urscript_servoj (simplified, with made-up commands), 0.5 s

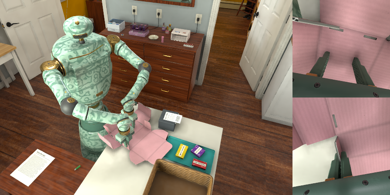R joints 89 18 -108 64 112 -79 69, 580 -136 44, 4 -1 -100, -2 100 -1, 2. L joints 79 10 -99 81 100 -90 13, 457 7 15, 0 0 -100, 100 3 0, 54. Torso joints 327. Base. Camera 1188 -603 1088, -52 55 -66, 73 68 -1
right: servoj([1.5608, 0.3153, -1.8817, 1.1213, 1.9587, -1.3833, 1.2081])
right: rq_move(250)
left: servoj([1.3762, 0.1737, -1.7331, 1.4216, 1.7450, -1.5686, 0.2341])
left: rq_move(130)
set_torso([0.327])
set_base([0.000, 0.000, 0.0000])

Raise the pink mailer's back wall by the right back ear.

right: servoj([1.6452, 0.4592, -1.9485, 1.5152, 1.7477, -1.2921, 1.4786])
right: rq_move(245)
left: servoj([1.3486, 0.1662, -1.7382, 1.3848, 1.7268, -1.5484, 0.2063])
left: rq_move(128)
set_base([0.000, 0.000, -0.0002])
